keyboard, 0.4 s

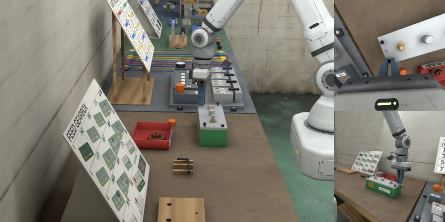R 126 590 1828, 0 100 0, -25 0 -97, 8. Base. Camera 672, 0 33 95, 100 -1 0

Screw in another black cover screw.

> q48 z15
